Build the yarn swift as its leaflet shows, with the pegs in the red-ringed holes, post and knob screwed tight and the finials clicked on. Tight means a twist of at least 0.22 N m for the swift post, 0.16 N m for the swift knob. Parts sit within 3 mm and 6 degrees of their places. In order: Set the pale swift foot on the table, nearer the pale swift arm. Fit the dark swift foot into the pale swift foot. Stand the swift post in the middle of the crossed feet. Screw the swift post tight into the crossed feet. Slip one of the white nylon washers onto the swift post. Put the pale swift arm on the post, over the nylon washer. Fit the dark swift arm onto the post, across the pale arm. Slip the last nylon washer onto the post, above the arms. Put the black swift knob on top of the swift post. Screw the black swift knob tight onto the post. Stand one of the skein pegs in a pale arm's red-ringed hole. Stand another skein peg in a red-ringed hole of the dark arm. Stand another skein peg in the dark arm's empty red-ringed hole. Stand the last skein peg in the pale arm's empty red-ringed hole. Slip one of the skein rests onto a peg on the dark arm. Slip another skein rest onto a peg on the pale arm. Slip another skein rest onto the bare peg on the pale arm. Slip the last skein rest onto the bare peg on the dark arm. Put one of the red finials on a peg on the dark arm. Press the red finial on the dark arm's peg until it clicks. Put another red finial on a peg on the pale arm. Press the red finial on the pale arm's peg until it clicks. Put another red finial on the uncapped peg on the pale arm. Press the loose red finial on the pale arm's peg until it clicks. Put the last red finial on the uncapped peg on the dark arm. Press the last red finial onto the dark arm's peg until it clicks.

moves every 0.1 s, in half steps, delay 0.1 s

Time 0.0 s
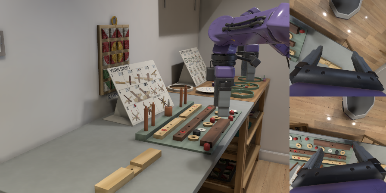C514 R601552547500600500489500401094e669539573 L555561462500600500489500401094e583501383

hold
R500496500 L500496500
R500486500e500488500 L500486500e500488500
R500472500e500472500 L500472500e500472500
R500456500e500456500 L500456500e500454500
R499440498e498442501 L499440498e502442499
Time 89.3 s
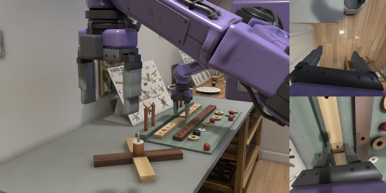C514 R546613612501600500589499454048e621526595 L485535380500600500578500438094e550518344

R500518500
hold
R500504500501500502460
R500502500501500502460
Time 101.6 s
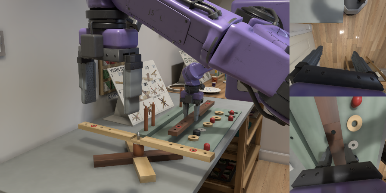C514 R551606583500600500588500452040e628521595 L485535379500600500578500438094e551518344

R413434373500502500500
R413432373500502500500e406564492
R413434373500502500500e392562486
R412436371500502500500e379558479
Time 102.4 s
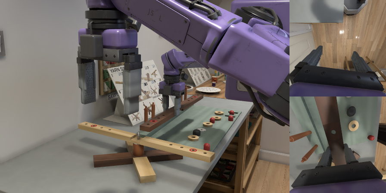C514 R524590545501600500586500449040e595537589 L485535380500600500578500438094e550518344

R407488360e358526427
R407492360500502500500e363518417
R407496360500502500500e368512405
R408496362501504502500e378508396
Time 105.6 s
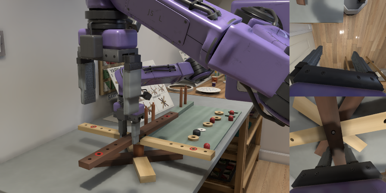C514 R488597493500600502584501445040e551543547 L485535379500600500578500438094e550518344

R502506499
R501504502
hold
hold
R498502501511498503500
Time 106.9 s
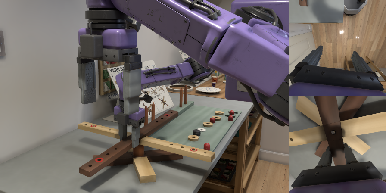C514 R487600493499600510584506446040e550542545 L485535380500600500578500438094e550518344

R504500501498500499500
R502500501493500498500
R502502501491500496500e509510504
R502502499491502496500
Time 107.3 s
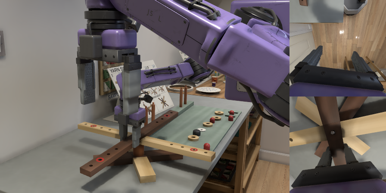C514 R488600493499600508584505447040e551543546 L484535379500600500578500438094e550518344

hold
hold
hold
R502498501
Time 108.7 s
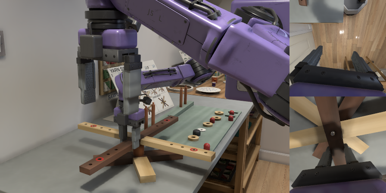C514 R488602493501600502584500446040e552544546 L485535379500600500578500438094e551518344

hold
hold
hold
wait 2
R502482499
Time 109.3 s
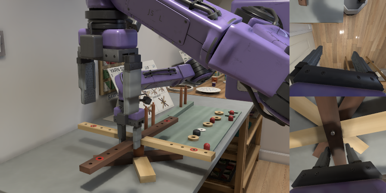C514 R488601493501600502584500446050e552544546 L485535379500600500578500438094e551518344

R506464505
R525446528500502500500e509488545
R550438556498506501500e527490580
R575446584500510500500e550494606
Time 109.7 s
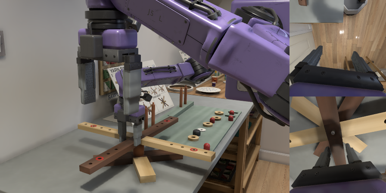C514 R489596495501600502584500446050e553543551 L484535379500600500578500438094e551518344

R590460603500512500500e568496620
R600478613499512498500e585496621
R604492615499512498500e599498617
R607500617499512498500e609496610
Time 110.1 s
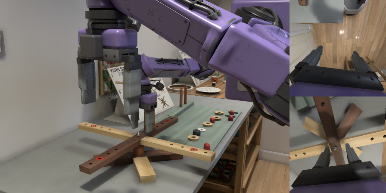C514 R502590509500600501581501441050e564542569 L485535380500600500578500438094e550518344

R607504617499514498500e617492601
R607508617499514498500e625486593
R607508617501514498500e633478584
R607508617501514498500e638470574
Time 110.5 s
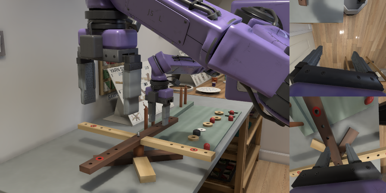C514 R515591524499600500577501436050e577542580 L485535379500600500578500438094e550518344

R607508617501512498500e644460566
R607508617499512498500e648450557
R607510617499512498500e651438548
R605518617499514498500e648428536
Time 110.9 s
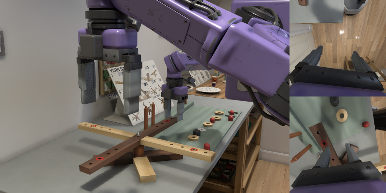C514 R533592542500600500572500431050e604535592 L485535379500600500578500438094e551518344

R604526615501514498500e641418526
R601542612502512499500e627416513
R598552609500512500500
R593562606500510500500
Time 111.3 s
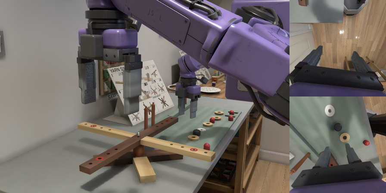C514 R547595557500600500568500426050e620526595 L485535380500600500578500438094e551518344

R590564601500510500500
R575556586500510500500
R559544566
R537526541
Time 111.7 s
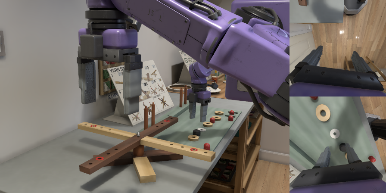C514 R561605573500600500563500423050e634513594 L485535380500600500578500438094e550518344

R521514521
hold
R503502503
hold
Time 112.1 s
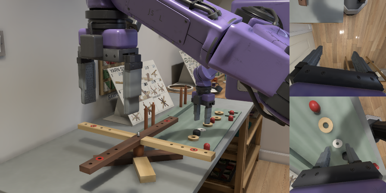C514 R565608577500600500562500422050e636511594 L485535379500600500578500438094e550518344

hold
R500520500
R500538500
R500556500
R500560500
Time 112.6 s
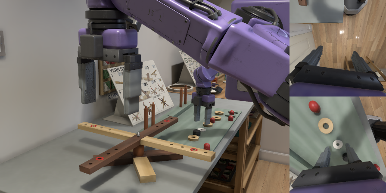C514 R565611577500600500562500422050e634513594 L485535379500600500578500438094e550518344

R501546502
R500528500
hold
R500504500502500499460
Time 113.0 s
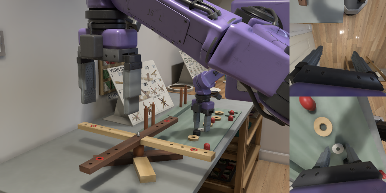C514 R565617577500600500562499422050e633516594 L485535380500600500578500438094e550518344

R500502500502500499460
R501500502500500500460
R500500500500500500490
R500500500500500500490
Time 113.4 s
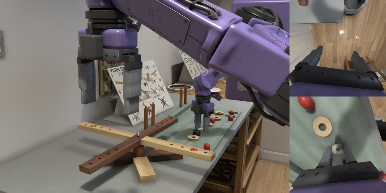C514 R565618577501600500562500422037e633517594 L485535379500600500578500438094e550518344

R500500500500500500490
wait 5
R498484499
R494464493
R473442472500492500500
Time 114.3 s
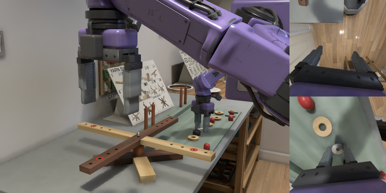C514 R565617577501600500562500422037e633516594 L485535380500600500578500438094e550518344

R451426448500486500500
R433416428500480500500e466532504
R422412417500478500500
R416414412500476500500
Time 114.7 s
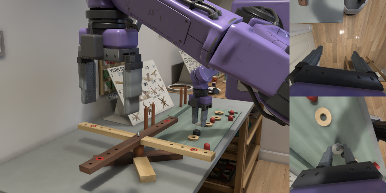C514 R558607570500600500567500426037e630518595 L485535379500600500578500438094e550518344

R412420407500474500500
R407436402500472500500e394574493
R401452398500470500500e377580484
R398470392500470500500e365580473
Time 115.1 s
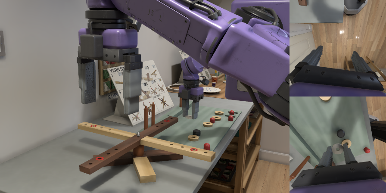C514 R547596559500600500575500434037e620525595 L485535380500600500578500438094e550518344

R395480391500470500500e358572462
R395486389501470502500e355560453
R395490389501470502500e357548444
R396490387501468502500e360538435
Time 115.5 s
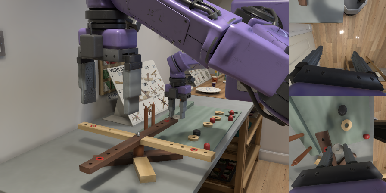C514 R529592541501600500585499448037e594538589 L485535380500600500578500438094e550518344

R397492388501468502500e366528425
R397492388501468502500e372520417
R397492388501470502500e378514409
R397494388499470502500e386508402
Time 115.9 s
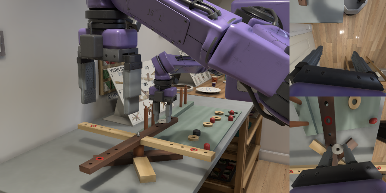C514 R514591525501600501593500462037e574542577 L485535379500600500578500438094e550518344

R400496394499472502500e398504399
R415504410499476502500e422504410
R436510431499482502500e445506426
R463512459499488502500
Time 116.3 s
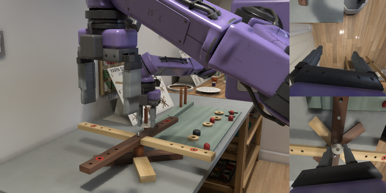C514 R499591510501600501597499476037e560543564 L484535379500600500578500438094e551518344

hold
R494506493
hold
hold
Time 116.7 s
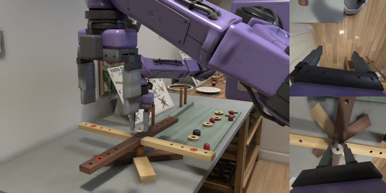C514 R496592506500600500598500480037e559543561 L485535379500600500578500438094e551518344

hold
R497508497
R496516495
R496526495
